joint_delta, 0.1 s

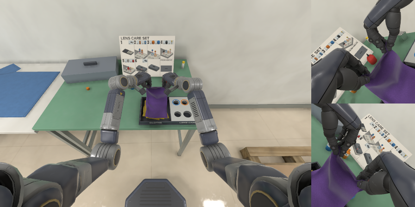R joints 5 35 -18 79 27 -55 -18, 649 -55 987, 33 18 -93, 80 46 37, 0, tips 13 40 125, 21 51 126, 4 52 125, -12 46 121, -28 89 109. L joints -7 35 1 77 -151 60 148, 649 43 989, 31 -22 -93, -75 54 -38, 0, tips 16 -41 125, 23 -53 127, 4 -51 126, -12 -48 121, -28 -49 109. Torso joints 644. Base. Head 0 52. Camera 110 0 1499, 62 0 -79, 0 -100 0

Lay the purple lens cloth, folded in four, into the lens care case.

R503485499515502498495501t503518494i499490496m500496498r500500500l500501500 L501483500518503502498500t500483493i498512496m500504498r500500501l500500500 E500499
